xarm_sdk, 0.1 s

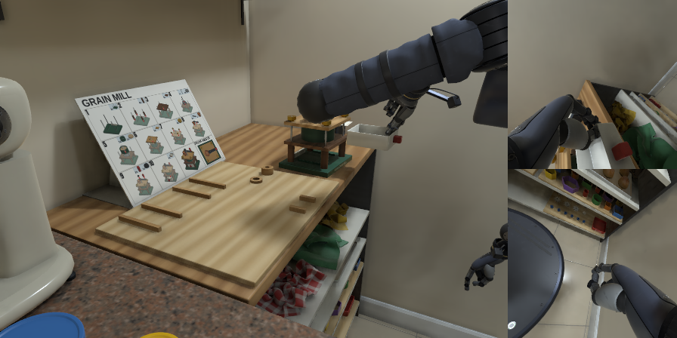R 97 -291 487, -37 0 -93, 93 0 -37, 0, tips 32 78 95, 29 110 121, 5 40 64, -10 37 59, -22 37 54. L 379 -31 1034, 45 17 -88, -33 94 2, 0, tips 16 -40 124, 25 -51 126, 8 -52 124, -10 -43 56, -22 -42 51. Camera -155 956 1308, 71 -61 -35, -65 -76 -1
right.set_servo_cartesian([96.5, -290.8, 486.8, -158.1, 0.1, 89.8])
right.set_gripper_position(0)
right.move_thumb(32.5, 78.4, 94.8)
right.move_index(28.6, 110.4, 121.2)
right.move_middle(5.3, 40.1, 63.7)
right.move_ring(-10.0, 37.2, 59.0)
right.move_little(-22.2, 37.2, 54.4)
left.set_servo_cartesian([378.6, -30.6, 1033.6, 179.0, 28.9, -161.4])
left.set_gripper_position(0)
left.move_thumb(16.0, -39.8, 124.2)
left.move_index(24.7, -50.8, 125.5)
left.move_middle(7.7, -52.0, 124.1)
left.move_ring(-10.1, -42.8, 55.9)
left.move_little(-21.9, -41.9, 51.1)

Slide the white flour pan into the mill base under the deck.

right.set_servo_cartesian([96.1, -290.4, 487.1, -158.1, 0.1, 89.8])
right.move_thumb(33.3, 77.9, 94.5)
right.move_index(28.6, 110.2, 121.2)
right.move_middle(5.3, 39.8, 63.9)
right.move_ring(-10.1, 37.2, 58.9)
right.move_little(-22.0, 37.2, 54.2)
left.set_servo_cartesian([376.1, -34.8, 994.4, 179.1, 28.9, -160.9])
left.move_thumb(21.8, -77.6, 102.8)
left.move_index(18.0, -32.3, 116.5)
left.move_middle(5.1, -37.6, 115.2)
left.move_ring(-10.2, -43.0, 55.7)
left.move_little(-21.6, -42.0, 51.2)
